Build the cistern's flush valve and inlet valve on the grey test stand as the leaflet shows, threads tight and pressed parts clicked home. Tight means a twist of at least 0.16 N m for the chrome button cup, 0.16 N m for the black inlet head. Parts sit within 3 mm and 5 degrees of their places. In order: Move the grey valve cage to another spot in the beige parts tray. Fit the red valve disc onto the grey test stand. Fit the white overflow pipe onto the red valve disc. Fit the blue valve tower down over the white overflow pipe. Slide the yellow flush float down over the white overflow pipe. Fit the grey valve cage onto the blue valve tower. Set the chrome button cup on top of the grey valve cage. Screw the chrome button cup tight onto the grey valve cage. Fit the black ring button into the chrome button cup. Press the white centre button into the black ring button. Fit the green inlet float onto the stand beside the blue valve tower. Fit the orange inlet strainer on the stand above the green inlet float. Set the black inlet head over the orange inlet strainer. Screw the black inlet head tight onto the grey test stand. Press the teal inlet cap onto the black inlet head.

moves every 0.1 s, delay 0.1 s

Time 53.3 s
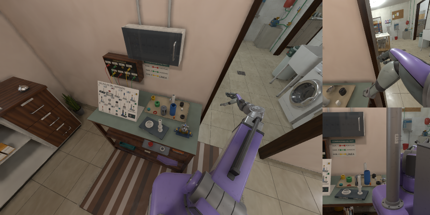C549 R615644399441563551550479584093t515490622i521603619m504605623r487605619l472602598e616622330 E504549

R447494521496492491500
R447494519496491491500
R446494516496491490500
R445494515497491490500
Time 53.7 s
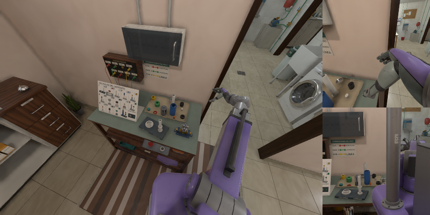C549 R593642406445574539537479591093t515490622i521603619m504605623r487605619l472602598e600615339 E504549

R445495513497491490500
R445495512498491490500
R445495510498492490500
R443495508498491490500
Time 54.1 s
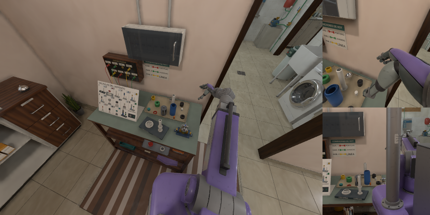C549 R571640411453583530522478595093t515490622i521603619m504605623r487605619l472602598e582610345 E504549

R443496505498491490500
R444496503499491490500
R443496502499491490500
R443497500499491490500
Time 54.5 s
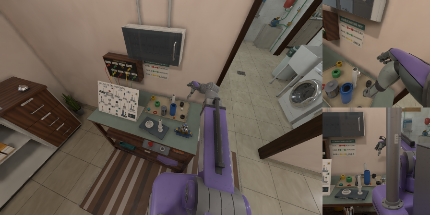C549 R547638412463590523507478597093t515490622i521603619m504605623r487605619l472602598e563605349 E504549

R444497498500492490500
R443497496500492490500
R443498494500491490500
R444498493501491490500
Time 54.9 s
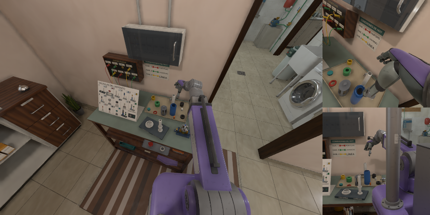C549 R524637411475595519492478597093t515490622i521603619m504605623r487605619l472602598e543602350 E504549

R445499490501491490500
R445499488501491490500
R448499487502492490500
R452500487502492491500
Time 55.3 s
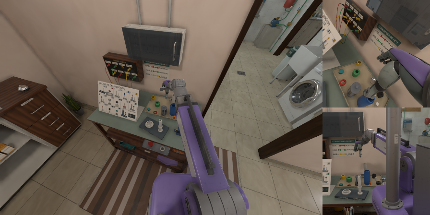C549 R502636407487597519477479595093t515490622i521603619m504605623r487605619l472602598e524600348 E504549

R461500488502493493500
R472500491501495495500
R485500494
hold
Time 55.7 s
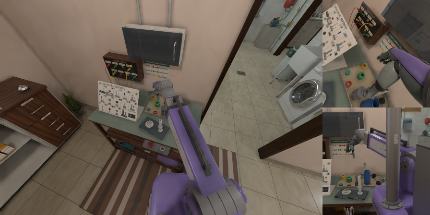C549 R490636403494598520469479593093t515490622i521603619m504605623r487605619l472602598e513599345 E504549

hold
hold
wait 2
R502501499
hold
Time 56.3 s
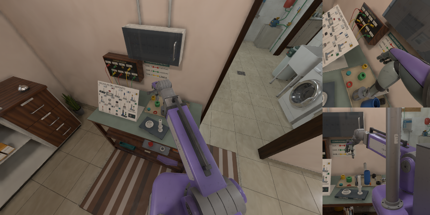C549 R490636403494598520469479593093t515490622i521603619m504605623r487605619l472602598e514599345 E504549

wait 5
Rm500499500
Ri498500500m500488501r500493502l500499501
Ri496500500m500458493r500469502l501484506
Ri495500500m501445481r502440484l505455503
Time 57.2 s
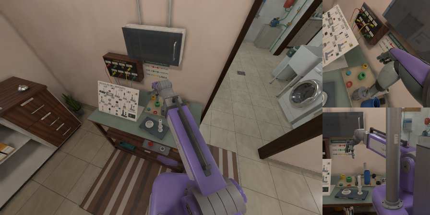C549 R490636403494598520469479593093t515490622i520603619m504597624r487601621l472600599e514599345 E504549

Rm502450469r503438461l508440484
Rm502473475r501460458l508452470
Rm501489486r501486474l505476473
Rm501495492r501498494l503492484
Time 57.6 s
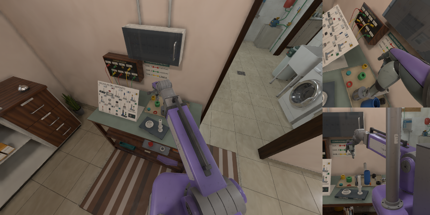C549 R490636403494598520469479593066t515490622i516603619m506540594r490533584l479537583e514599345 E504549

Rm500497494r501499497l502498496
R500504505500498500500t500504500i500497501l502499495
R499511514500494500500t500507500i499494502
R498519520501489500500t500510500i499491502m500500499
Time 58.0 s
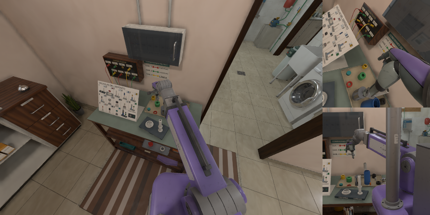C549 R490637404493598519467479592062t515492622i516602619m506536588r491531579l481533572e514601348 E504549

R498524520503485501500t500510500i499490503
R499525517504482501500t500510496i500491498
R500525513505481500500t500511489i500491493
R500523510505481500500t500510487i500491488
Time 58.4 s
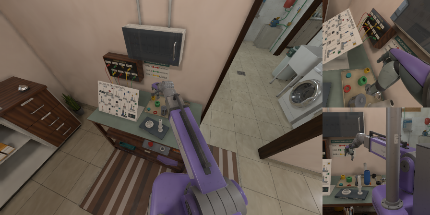C549 R488647412489597521448476582042t515506620i515589621m506536587r491531578l481532571e519610357 E504549

R500522508505481500500t501509489i501491486
R501520507506481499500t501509493i502491490
R501520505506481499500t501509495i502490495
R501520504506482498500t501510497i501490499
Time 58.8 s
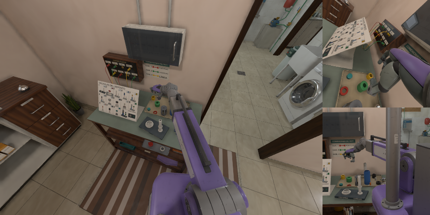C549 R488655416484596525428471563024t516518607i516577606m506536587r491531578l481532571e524618365 E504549

R501519504505482497500t501510498i501490500
R500519504504481496500t500506499i500498499
R501518504504481496500t501509496i502490495m500499497r500499497l501499498
R501519503504481496500t500497500i500497500m500501500r500500499l501500500
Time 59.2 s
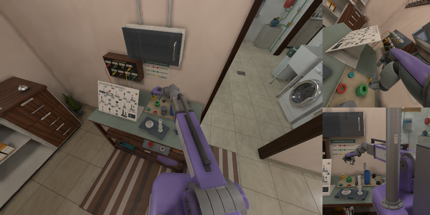C549 R487663418481595527413472540009t517528604i517568605m506536587r491531578l481532571e527624373 E504549

R500519502504482495500t500498501i500497501m500501501
R500519503504482494500t500499502r500501501
R501519503504482494500t500503500
R501519502503482494500t500505498i501494497m500500499r500500499l501500500
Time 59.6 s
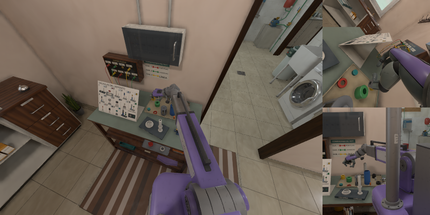C549 R487671419481594528404477514006t517529604i518564605m506536587r491531578l482532571e528629381 E504549

R501519501502482494500t502512494i503486492m500498496r500499496l501499497
R500519502501482493500t500501500i500499500m500499500r500499500l501500500
R500519502500482493500i499506503m500500502r500500501
R500520502498482492500l500501502
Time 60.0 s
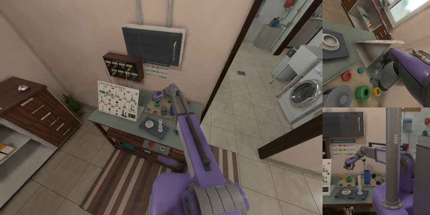C549 R487679420483595526402486488000t518536602i519557602m506535585r492531577l482532569e526633390 E504549

R500520502496483492500m500501501
R500521503494483492500t500499501
R500521502493483492500
R500523502492484493500
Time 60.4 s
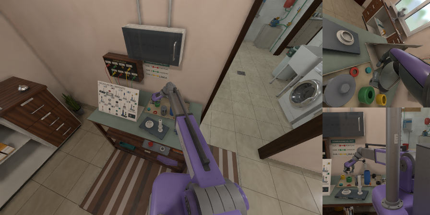C549 R487687421488598517407495464003t518532604i518564605m506536587r492531578l481532571e521638403 E504549

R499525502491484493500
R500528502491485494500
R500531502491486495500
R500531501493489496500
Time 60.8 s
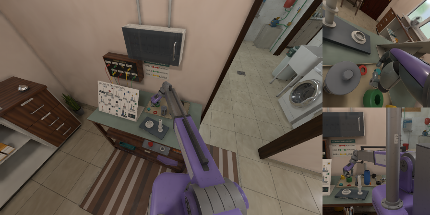C549 R487698422495600503416498445003t518532604i518564605m506536587r492531578l482532571e515647415 E504549

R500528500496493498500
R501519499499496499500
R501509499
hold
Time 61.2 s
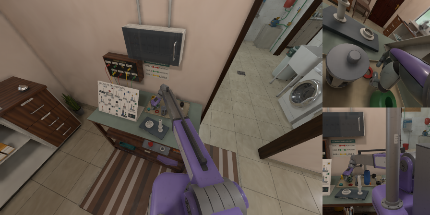C549 R487708422498600498422497437003t518532604i518564605m506536587r492531578l482532571e512655419 E504549

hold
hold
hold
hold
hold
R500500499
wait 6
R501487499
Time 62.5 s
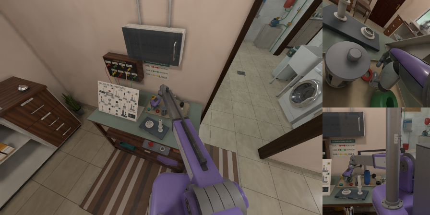C549 R487708422498600498422497438003t518532604i518564605m506536587r492531578l482532571e512655419 E504549

R501473499500501500500
R501463499502506502500
R501461499505511504500
R502464499507514505500
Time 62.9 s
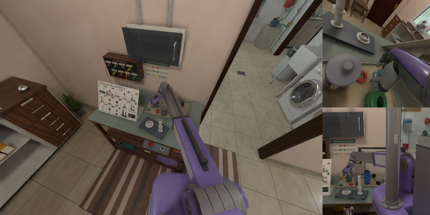C549 R487695422496600501417497444003t518532604i518564605m506536587r492531578l482532571e515643415 E504549

R501470498508515506500
R501475498508516507500
R502477499508516508500
R502479499507516508500
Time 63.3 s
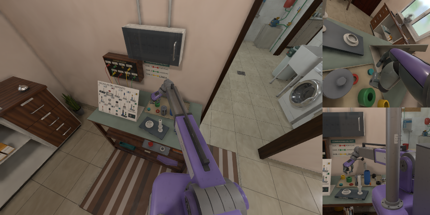C549 R487684422488598514407494463003t518532604i518564605m506536587r492531578l482532571e521634404 E504549

R501480499506516509500
R501481498505516509500
R502481498503517508500
R502481498501517508500
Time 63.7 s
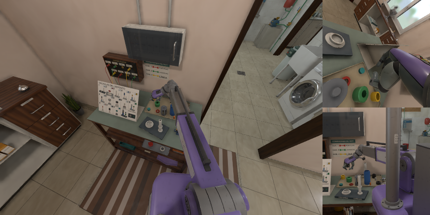C549 R487675422481595524402485485003t518532604i518564605m506536587r492531578l482532571e526630393 E504549

R501481499499517508500
R501482499498517507500
R501482498497517507500
R501482498496518507500
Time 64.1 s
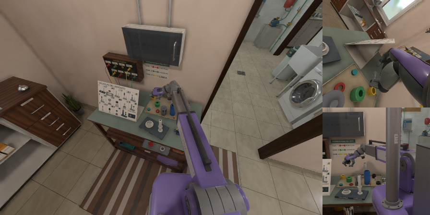C549 R487668422478594526404475509003t518532604i518564605m506536587r492531578l482532571e528627386 E504549

R501482498496518506500
R501482497496518505500
R502483496496517505500
R502483496496518505500
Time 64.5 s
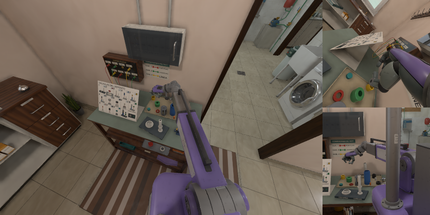C549 R487660422477594525411469535003t518532604i518564605m506536587r492531578l482532571e528622378 E504549

R502482496496518504500
R501481496496518503500
R501481495496518503500
R502481494497518503500
